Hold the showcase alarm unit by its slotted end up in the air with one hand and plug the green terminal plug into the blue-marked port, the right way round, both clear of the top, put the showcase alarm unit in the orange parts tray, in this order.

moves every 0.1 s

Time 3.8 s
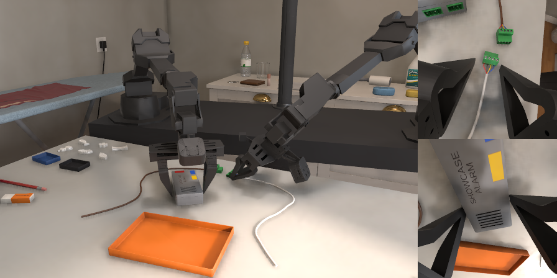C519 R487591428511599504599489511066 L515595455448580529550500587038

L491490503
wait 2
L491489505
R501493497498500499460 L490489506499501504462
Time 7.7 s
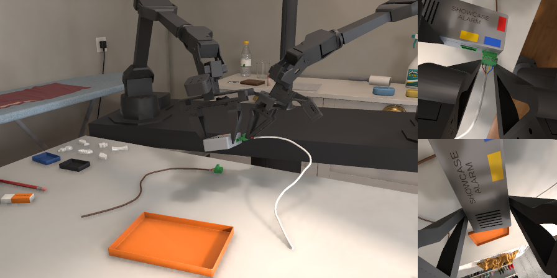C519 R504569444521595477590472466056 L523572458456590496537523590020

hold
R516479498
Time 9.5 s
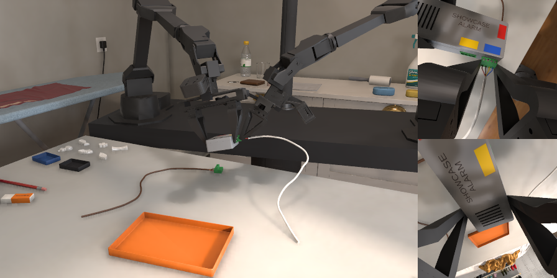C519 R505568443526594477587467463059 L519574461451586487521526594020

R531471506495497494490 L487489526498500505500
R514479503496497500490 L492481510498502503500
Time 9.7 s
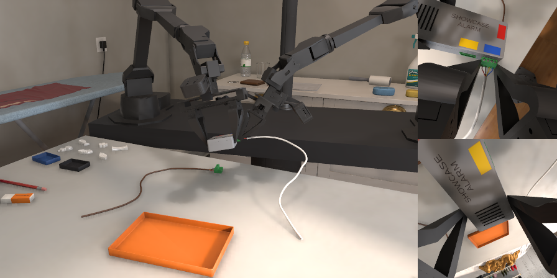C519 R505568443526594477587467463060 L518574462451585484517527595020

R510481502496497501500 L494480506
R509481501
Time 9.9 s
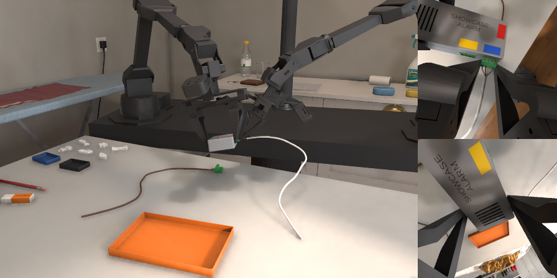C519 R506568444525594478587468463060 L518574463451586485518527595020

L493478501498502504500
L492478500
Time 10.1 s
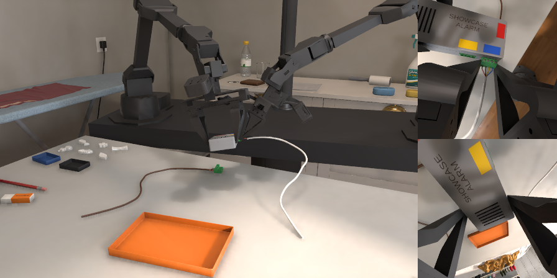C519 R506569444524594478588469464060 L519574463452586485519527594020

hold
hold
R499483495496499500500 L500478496500504503500
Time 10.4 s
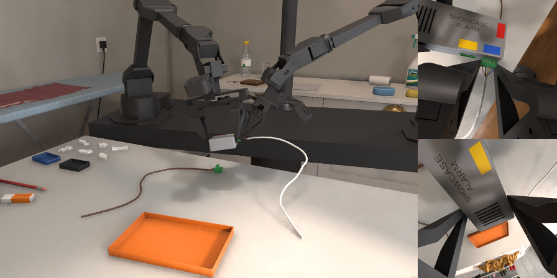C519 R506569444524594478588469464060 L519574463452586485519527594020

R492486493497499501500 L507478492501507502500
R489487492497500502500 L509474489501511501500
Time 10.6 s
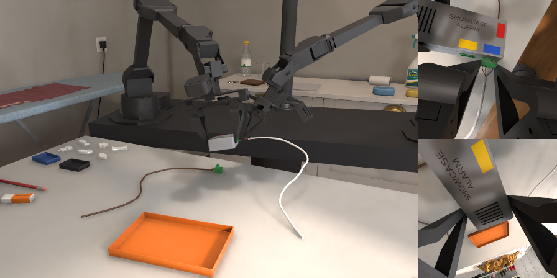C519 R505569444523595478588470464059 L520575463452587488525526593020

R488487492 L508471487501511501500
R492487492496500500490 L504470487501508502500
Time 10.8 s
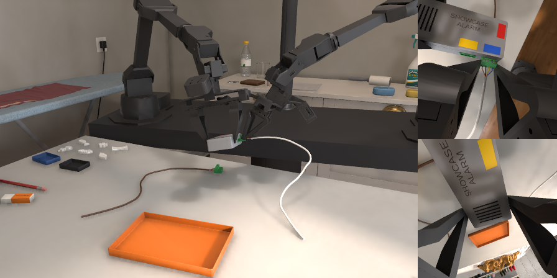C519 R505569444523595478589470464057 L522574462454588493532524591020

R497486493496500499460 L499470489
R497486493496500498490
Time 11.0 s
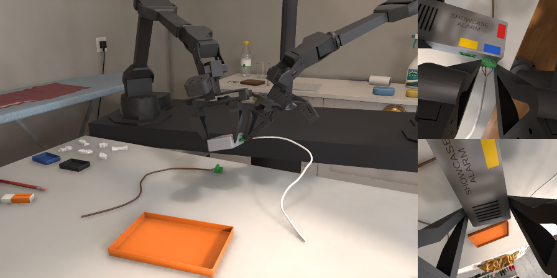C519 R506568444523595478588470464056 L522574462455589495535523591020

R497486494497500499490 L494471492499499506500
R496486494497500499490 L494472492
hold
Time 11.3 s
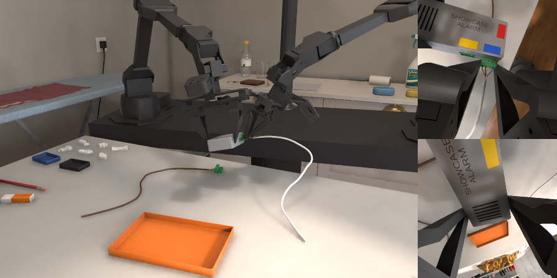C519 R506568444524595478588470464056 L522574462455589496535522591020

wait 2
R499485495 L495478495498500505500
R502484496 L496482497499500504518
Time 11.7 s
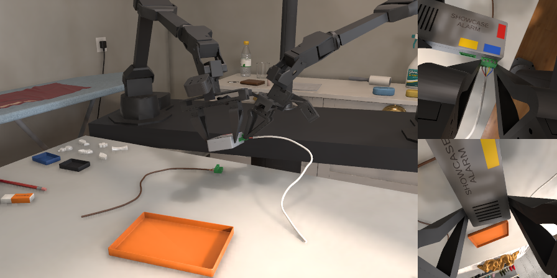C519 R506568444524595478588470464056 L522574462455589496535522591020

R502484496497500498500 L496483498
hold
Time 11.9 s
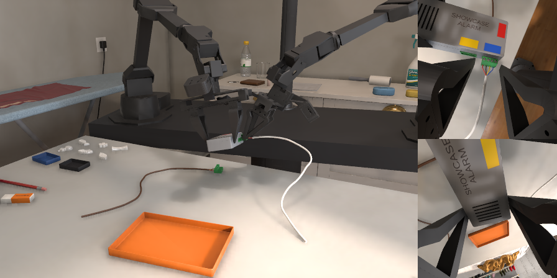C519 R505569444523595478589470464056 L522574462455589496535522591038

hold
R503484495496500498500
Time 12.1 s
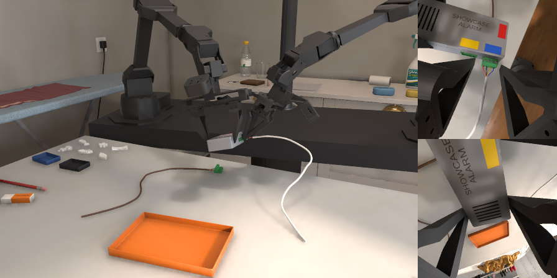C519 R505568444524595478588470464056 L522574462455589495535522591038

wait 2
L502474497
R501484495 L510463497
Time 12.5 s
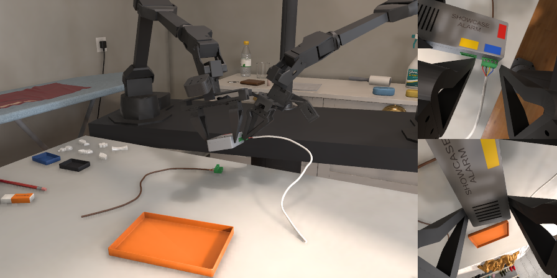C519 R505568444524595478588470464056 L522574462455589496535522591038

R496486489497500498500 L524446499498500504500
R489488480 L536431501498500504528
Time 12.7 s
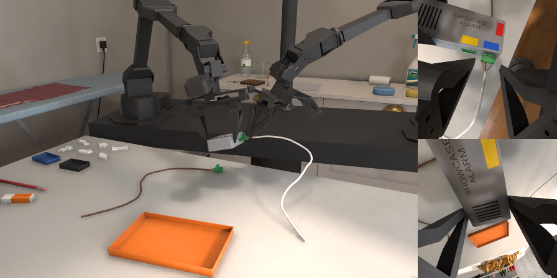C519 R505568444524595478588470465056 L525570462455589496535522591038

R475489464498500499500 L547427505
R462489450498503498500 L553432508
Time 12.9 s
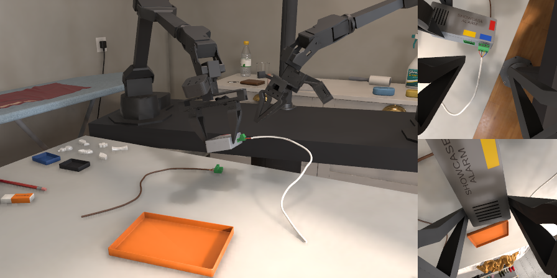C519 R504569441524595479589470466056 L532561463454589495535523591066

R456488443499513494500 L548445508
R457487443500525488500 L538459506499500502500
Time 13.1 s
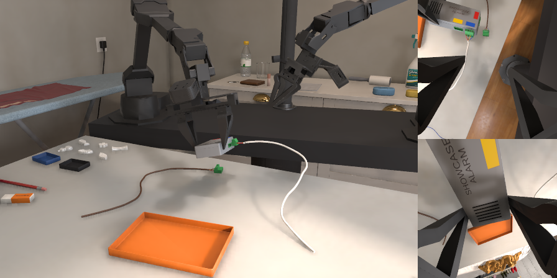C519 R497569433524595479587469462056 L540553465454589495535523591066

R464488450501535483500 L523472503
R471488457503539480500 L512481500
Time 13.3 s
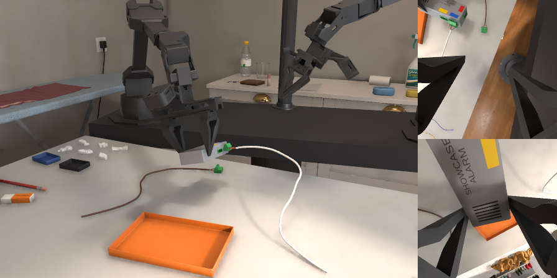C519 R490569426527593476577464447056 L544550466455589495535523591066

R477488462503539479500
R480488465504539478500
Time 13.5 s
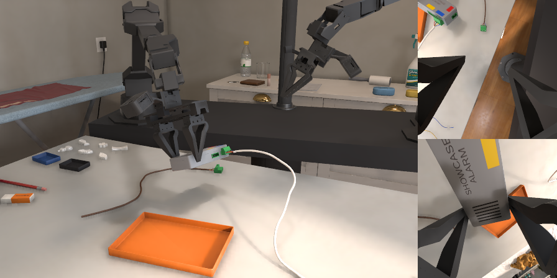C519 R486570421531591474559460430056 L545549466455589495535522591066

R481488467505539478500
R482489468506539477500
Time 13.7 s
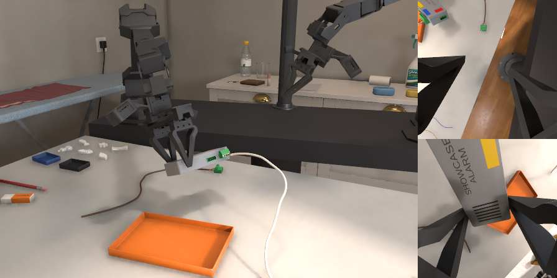C519 R483571416535589471538458417056 L545549466455589495535522591066

R482489470507538477500
R482489470507538476500
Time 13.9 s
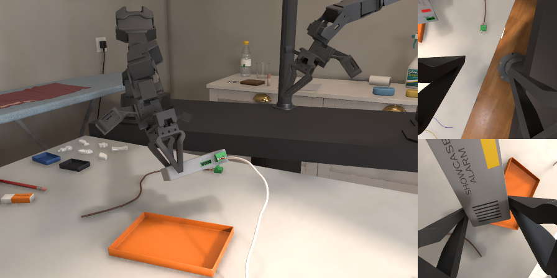C519 R481571413539587468514460409056 L545549466455589495535522591066

R482489471508537475500
R483489472509536475500
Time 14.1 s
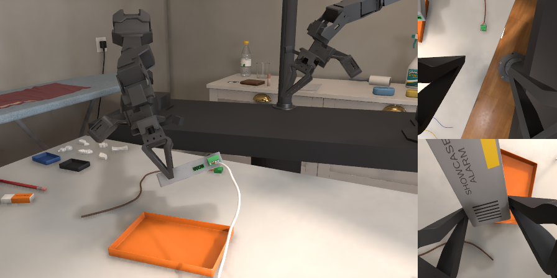C519 R478572409542584466491466406056 L545549466455589495535522591066

R483491473510536474500
R484492473510535474500
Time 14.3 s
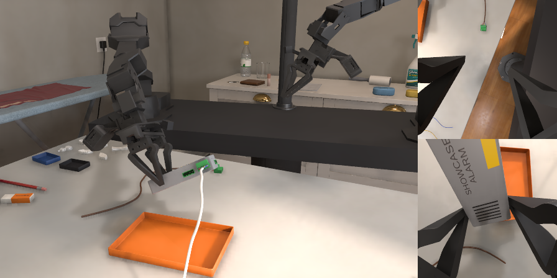C519 R476574406546581463468476408056 L545549466455589495535522591066

R484495473511534474500
R484497474510531475500
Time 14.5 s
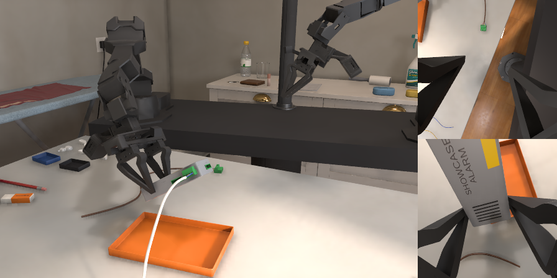C519 R474575403549578461449489415056 L545549466455589495535522591066

R486499478507523481500
R489498482503515487500
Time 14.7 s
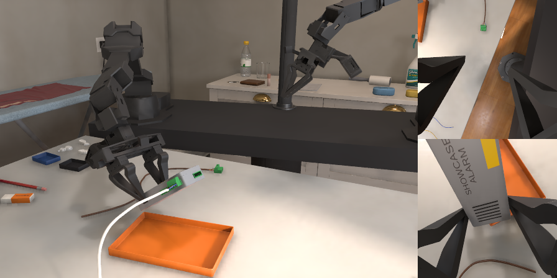C519 R471578400552575459436502423056 L545549466455589495535522591066

R493493487
R497488490
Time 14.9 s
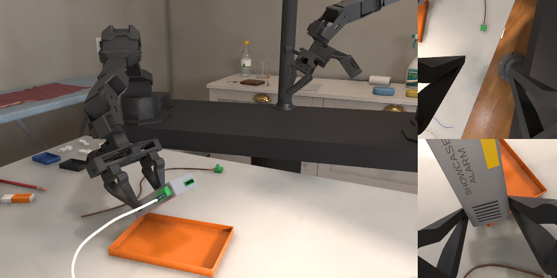C519 R470580399553574458432507427056 L545549466455589495535522591066

hold
hold
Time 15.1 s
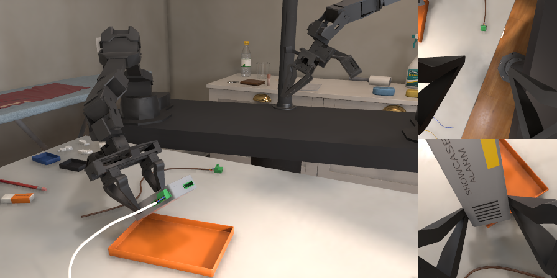C519 R470581399553573458432507427056 L545549466455589495535522591066

R497485491495502498505
R495488490494503498500
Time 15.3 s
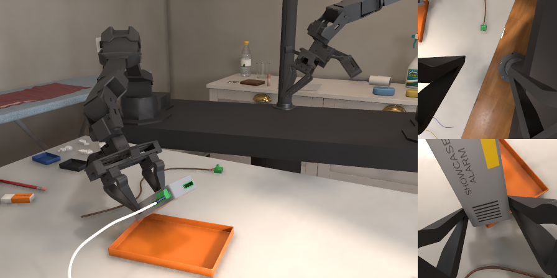C519 R470581398553573458432508427056 L545549466455589495535522591066

R493491488493504497500
R493495488494505497500
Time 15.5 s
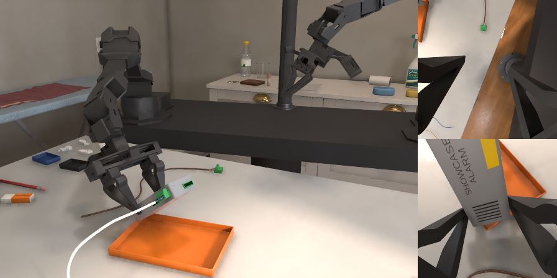C519 R470581397554571455431506428056 L545549466455589495535522591066

R496498491
R501500493496502498500
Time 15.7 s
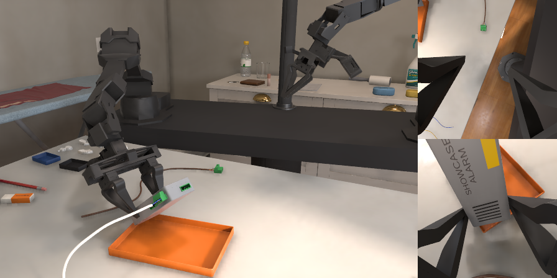C519 R469582396553570453429506429056 L545549466455589495535522591066

R504502496
R505502497498500500500
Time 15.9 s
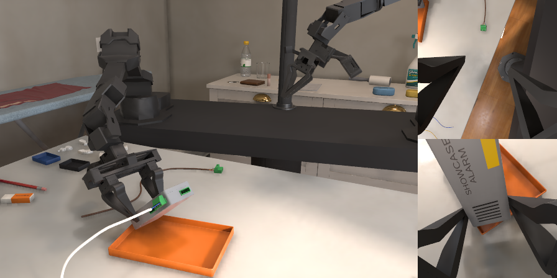C519 R469584396554570452429506430056 L545549466455589495535522591066

R506500497
R506500496499499501500
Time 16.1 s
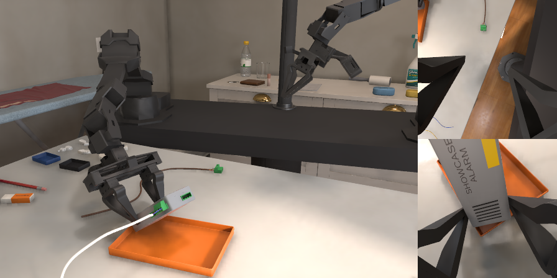C519 R469585396553569452429506430056 L545549466455589495535522591066

R507500496
R507499495499499501500
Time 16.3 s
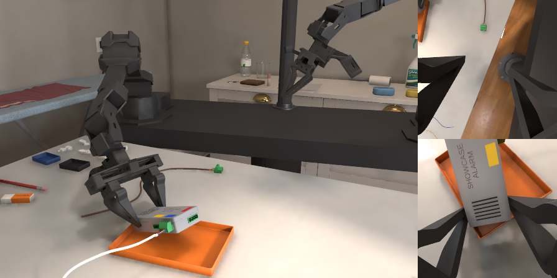C519 R470586395553570452429506430056 L545549466455589495535522591066

R506499496
R505499495
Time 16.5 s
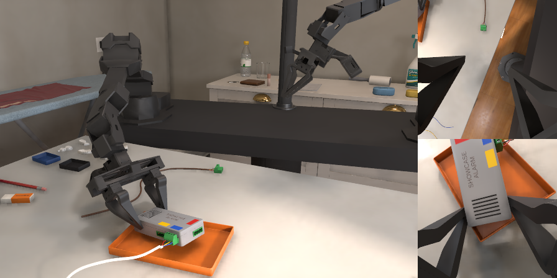C519 R471587395553570453429506430056 L545549466455589495535522591066

R505498495
R506498494
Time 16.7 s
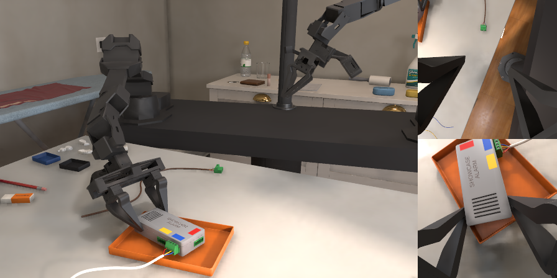C519 R471588395553570453429506430056 L545549466455589495535522591066

R506499494
R506501495
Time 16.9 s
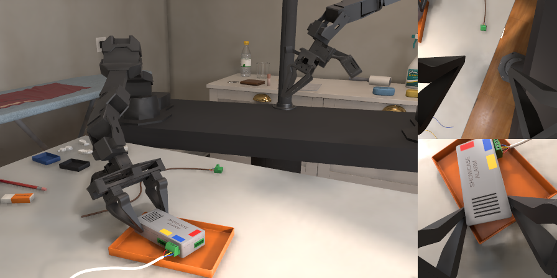C519 R471588394553570452429506430056 L545549466455589495535522591066

hold
hold
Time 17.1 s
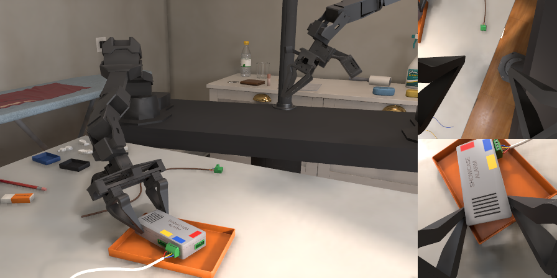C519 R471588393553570452429506430056 L545549466455589495535522591066

R505501499499499501500
hold
R504499499499499501490
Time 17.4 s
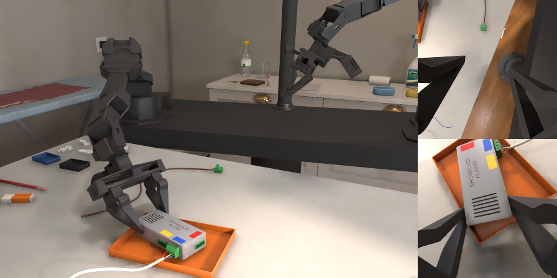C519 R471588393553569452429506430056 L545549466455589495535522591066

R503489497497499500500
R502479494496500500510
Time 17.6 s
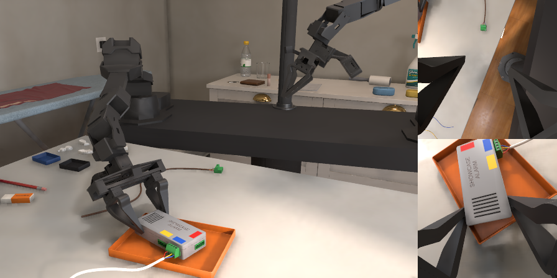C519 R471588393553569452429506430056 L545550466455589495535522591066

R501476494
hold
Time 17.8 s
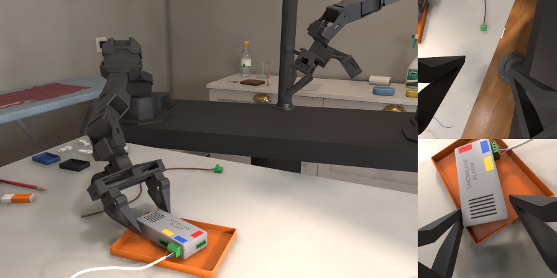C519 R471588393553569451429506430066 L545550466455589495535522591066

hold
R501475494
R498468496494500499500
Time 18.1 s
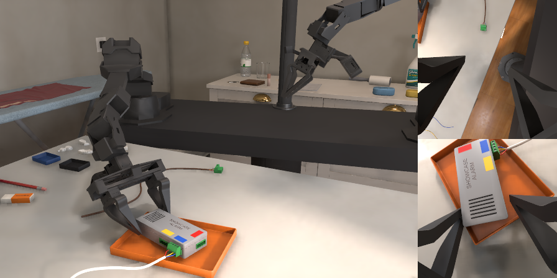C519 R471588393553570452429506430066 L545550466455589495535522591066

R493460500
R486450508
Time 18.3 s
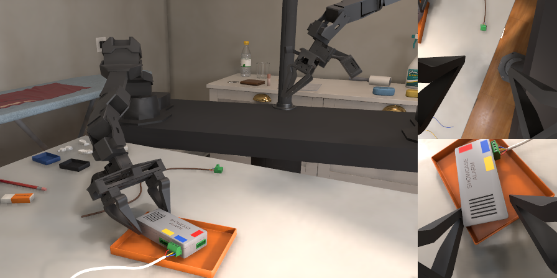C519 R471588394553570452429506430066 L545550466455589495535522591066

R479440515
R474434522494501500500
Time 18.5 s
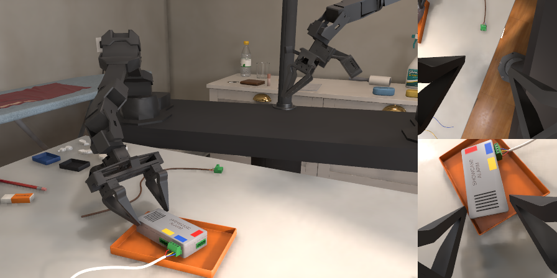C519 R469584397554569452430506429066 L545550466455589495535522591066

R473432527
R477434531495501500500
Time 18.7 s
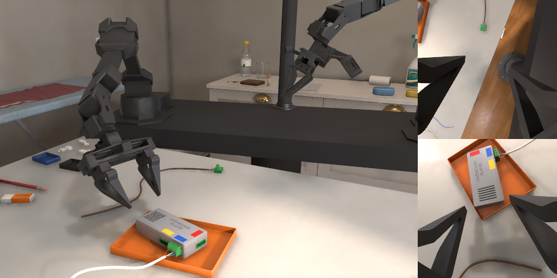C519 R465577401554569452429505429066 L545550466455589495535522591066

R482437533
R488445528
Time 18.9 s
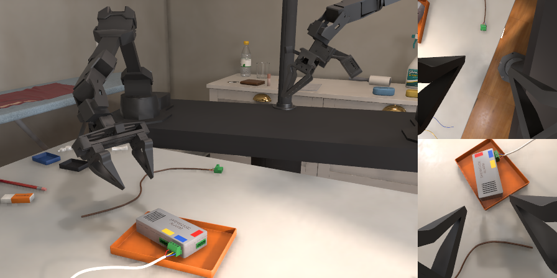C519 R462570406553569451429505430066 L545550466455589495535522591066

R492454522
R495464512
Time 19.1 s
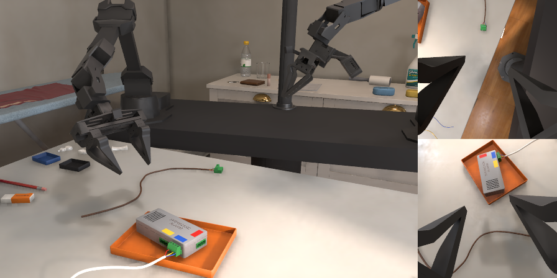C519 R461566411553569451429505430066 L545550466455589495535522591066

hold
R497475501
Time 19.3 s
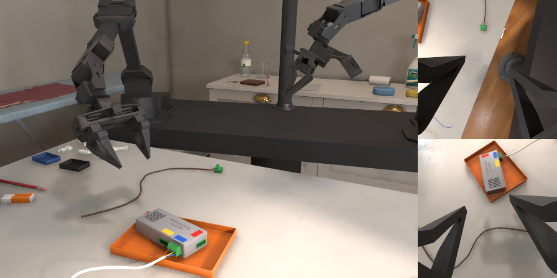C519 R460565412553569451429505430066 L545550466455589495535522591066

R498476499496500500500
hold
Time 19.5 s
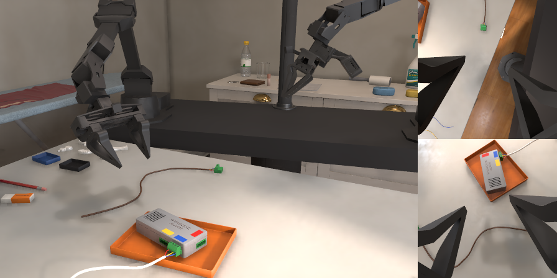C519 R460565413554569452429505429066 L545550466455589495535522591066

hold
hold
